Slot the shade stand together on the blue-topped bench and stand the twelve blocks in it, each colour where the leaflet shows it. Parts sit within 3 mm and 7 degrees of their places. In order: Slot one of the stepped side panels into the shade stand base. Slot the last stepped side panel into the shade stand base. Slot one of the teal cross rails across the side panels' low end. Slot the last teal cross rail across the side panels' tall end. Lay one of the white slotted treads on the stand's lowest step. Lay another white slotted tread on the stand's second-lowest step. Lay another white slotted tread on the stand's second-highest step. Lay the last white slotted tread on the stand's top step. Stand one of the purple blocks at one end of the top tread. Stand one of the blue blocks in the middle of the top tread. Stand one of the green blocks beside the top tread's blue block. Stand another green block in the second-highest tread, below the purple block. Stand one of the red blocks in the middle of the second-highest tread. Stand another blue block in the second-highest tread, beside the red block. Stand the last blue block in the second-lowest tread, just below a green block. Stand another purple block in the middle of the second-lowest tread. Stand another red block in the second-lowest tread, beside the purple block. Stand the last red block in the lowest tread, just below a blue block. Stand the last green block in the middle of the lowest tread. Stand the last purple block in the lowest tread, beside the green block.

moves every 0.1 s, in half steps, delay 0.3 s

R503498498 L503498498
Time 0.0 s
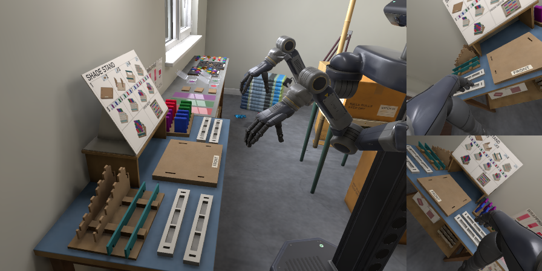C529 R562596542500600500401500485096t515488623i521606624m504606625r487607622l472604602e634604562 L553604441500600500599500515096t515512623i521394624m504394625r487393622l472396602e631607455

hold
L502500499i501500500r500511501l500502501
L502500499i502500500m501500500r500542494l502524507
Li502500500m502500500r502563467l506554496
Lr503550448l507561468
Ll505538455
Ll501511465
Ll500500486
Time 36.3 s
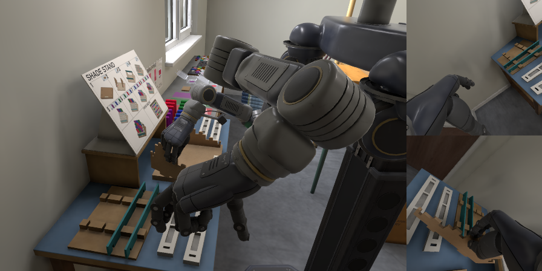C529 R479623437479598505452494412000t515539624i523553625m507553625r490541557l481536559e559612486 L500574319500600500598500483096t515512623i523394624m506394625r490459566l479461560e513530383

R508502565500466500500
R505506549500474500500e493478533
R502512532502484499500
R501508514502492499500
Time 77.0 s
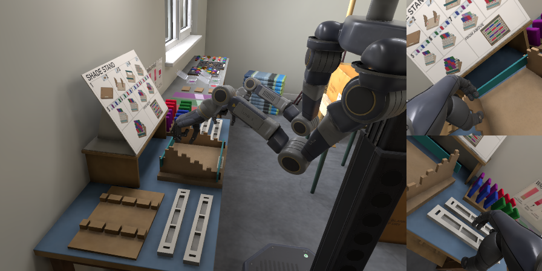C529 R531644556496600500401496513070t515504624i524589625m506589625r490540566l479539560e613618507 L486622468491600503598509483030t515476624i524431625m507431626r490460565l479462560e575608423

L522542399
L522548402500500497500
L520550406500500497500
R502498499 L520550406
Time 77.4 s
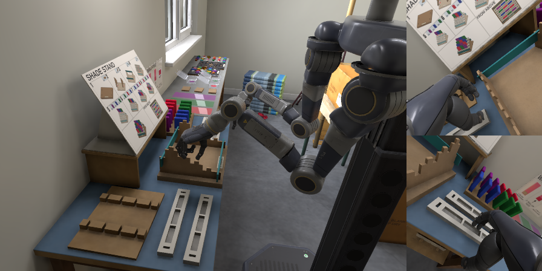C529 R533650558497600500401496515070t515504624i524589625m506589625r490540566l479539560e612619503 L493626443493600502598507483030t515476624i524431625m507431626r490460566l479461559e582615410

L522548404499500498500
L522544402
L520542403499500498500
L520542408
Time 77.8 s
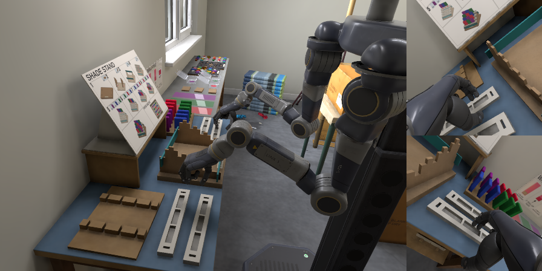C529 R533650558497600500401497515070t515504624i524589625m506589625r490540566l479539560e612619503 L497637422495600502598506483030t515476624i524431625m507431626r490460566l479461559e591620393

L515538432499500498500
L510532457
L504518479
L502504493
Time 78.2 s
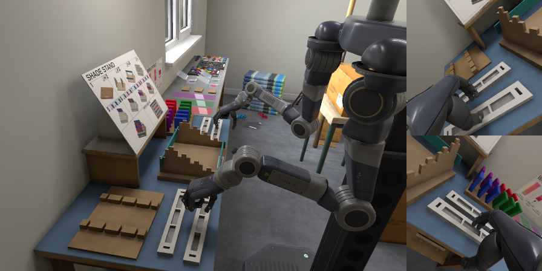C529 R533650558497600500401497515070t515504624i524589625m506589625r490540566l479539560e612619503 L501647402496600501598504483030t515476624i524431625m507431626r490460566l479461559e601620381

hold
hold
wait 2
L501500502
hold
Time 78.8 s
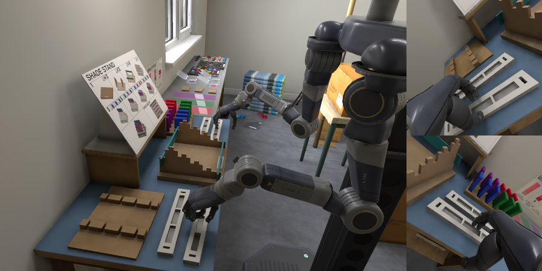C529 R533650558497600500401497515070t515504624i524589625m506589625r490540566l479539560e612619503 L502650398496600501598504483030t515476624i524431625m507431626r490460566l479461559e603619378

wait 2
Lt500509500i500491500m500491500
L502500499502500499500t500511500i500488500m500488500
Lt500510500
L502500499500500500500i500496500
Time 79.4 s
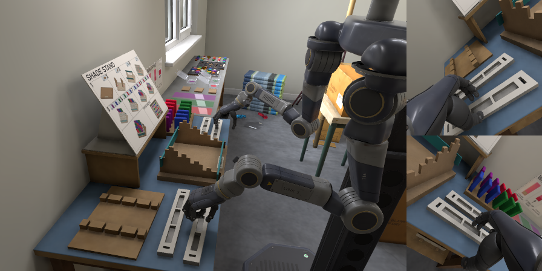C529 R533650558497600500401497515070t515504624i524589625m506589625r490540566l479539560e612619503 L502650398496600501598504483030t515476624i524431625m507431626r490460566l479461559e603619378

hold
hold
L503510500
L504522499
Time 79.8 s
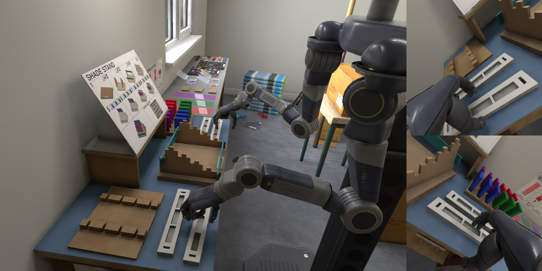C529 R533650558497600500401497515070t515504624i524589625m506589625r490540566l479539560e612619503 L502650398496600501598504483053t515487624i524419625m507419626r490460566l479461559e603619378

L503528498
L502524499
L502514499
hold
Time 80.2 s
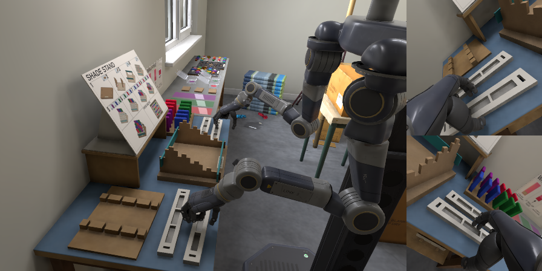C529 R533650558497600500401497515070t515504624i524589625m506589625r490540566l479539560e612619503 L502654398497600501598504483053t515487624i524419626m507419626r490460566l479461559e604619377

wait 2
L499500498t500494500i500505500m500506500
L499502498
Lt500494500i500505500m500506500
L502498499t500496500i500505500m500505500
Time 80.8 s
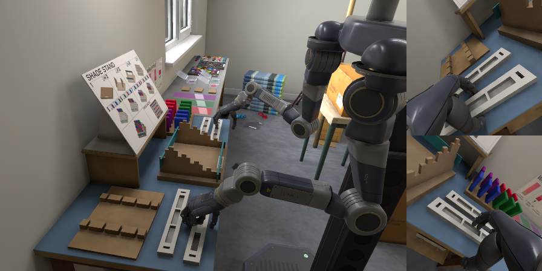C529 R533650558497600500401497515070t515504624i524589625m506589625r490540566l479539560e612619503 L502656398496600501598504483053t515487624i524419626m507419626r490460566l479461559e604619376

L503484500t500494499i500504499m500504498
L504466505t502477495i499511498m499511496r500500498l500499498
L507444522t504463487i498517495m499517493r500500497l501500497
L512428541t503464488i498517496l501499497
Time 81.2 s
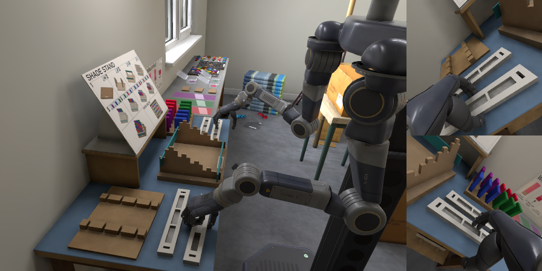C529 R533650558497600500401497515070t515504624i524589625m506589625r490540566l479539560e612619503 L502657398496600501598504483042t515482624i524425626m507425626r490460566l479461559e604619377

L517424560t503466489m500517495r500500497l501499497
L518430572t502470491i499516496m500516495r500500497
L521444582t502474493i499514497m500514496l500500498
L520460591t501479495i499511498m499511497r500500497l500500498
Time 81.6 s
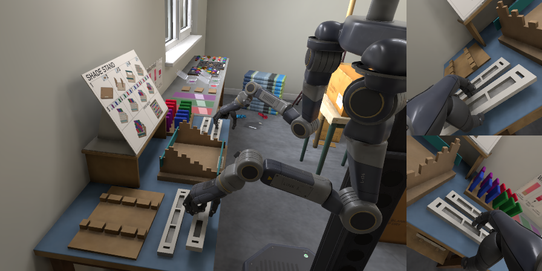C529 R533650557497600501401497515070t515504624i524589625m506589625r490540566l479539560e612619503 L503646403496600501598504483038t515479624i523426625m506426625r490460563l479461557e602619379

L520474596t501484497i499508499m499509498l500500498
L521486598t501487497i499507499m499507498r500499497l500499498
L521492598500498500500t501488498i500506499m500506499l500499498e480496546
L519494599t501489498
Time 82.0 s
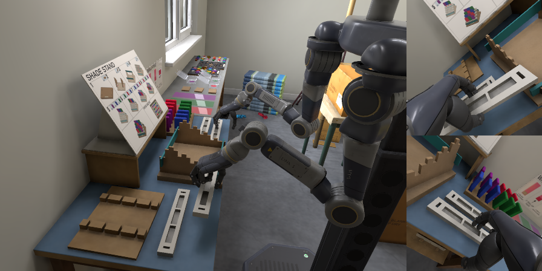C529 R533650558497600500401497515070t515504624i524589625m506589625r490540566l479539560e612619503 L507634419496600501598504483038t515480624i524427625m507426625r490460560l479460554e596620384

L519496602t501485497i499507499m500508498r499499499l500499499
L515500600t501482497i499508499m500509498
L512502600t501481496i499509498m499510497r500498499
L510504601
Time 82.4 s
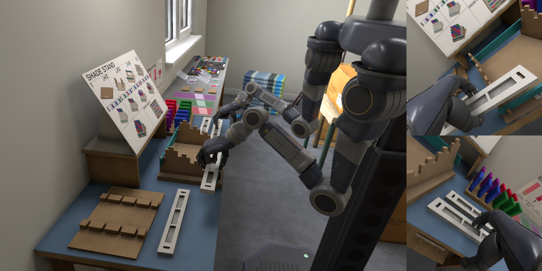C529 R533650558497600500401497515070t515504624i524589625m506589625r490540566l479539560e612619503 L512631444496600501599504484040t515481624i524426625m506426625r490459557l478459552e591620394

L511502598t501482496
L510502591
L503506566
L498510540
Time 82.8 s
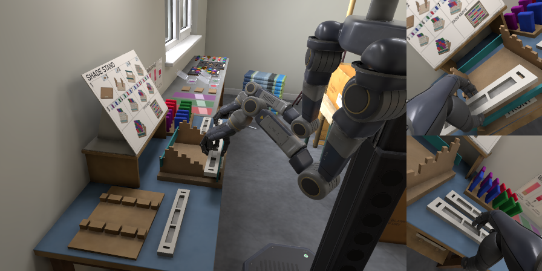C529 R533650558497600500401497515070t515504624i524589625m506589625r490540566l479539560e612619503 L515632466497600500599503484039t515480624i524427625m506427625r490457556l478458551e588617407

L497508515
L500502500503498500500
hold
L503498498500500500500
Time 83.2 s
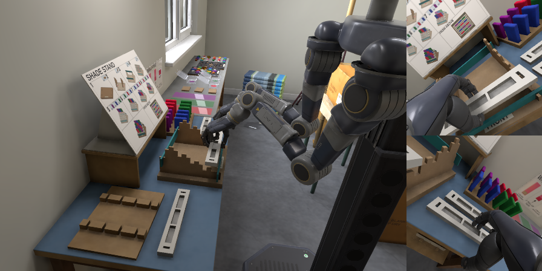C529 R533650558497600500401497515070t515504624i524589625m506589625r490540566l479539560e612619503 L515634482497600500599503484039t515481624i524427625m506427625r490457556l478458551e585613417

L502498499m500509498l502502504
hold
Ll502502504
Ll502503503
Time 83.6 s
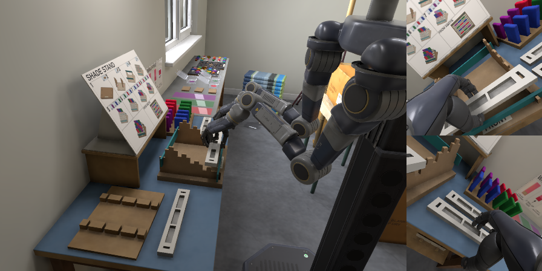C529 R533650558497600500401497515070t515504624i524589625m506589625r490540566l479539560e612619503 L515634482497600501599503485039t515481624i524427625m506427625r490457556l478458551e585613417

Ll502503503
Ll502503503
hold
hold
hold
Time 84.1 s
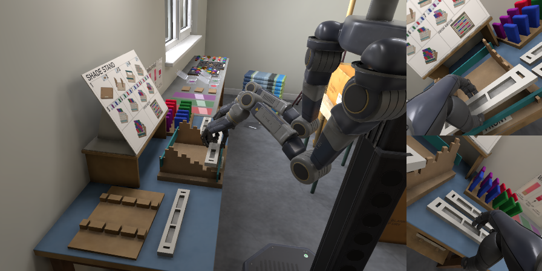C529 R533650558497600500401497515070t515504624i524589625m506589625r490540566l479539560e612619503 L515634482497600501599503484039t515480624i524427625m506427626r490457556l481463557e585613417

hold
hold
hold
L502498496
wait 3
L502502499499500506500
L503506500499500508500
L504510499497500510500
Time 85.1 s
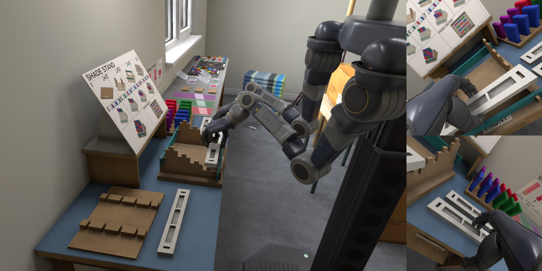C529 R533650558497600500401497515070t515504624i524589625m506589625r490540566l479539560e612619503 L515634482497600501599503484039t515480624i524427625m506427626r490457556l481464558e585613417

L503510500499500511500
L503510500499500511500
L503508500500500510500
L503506500499500506500
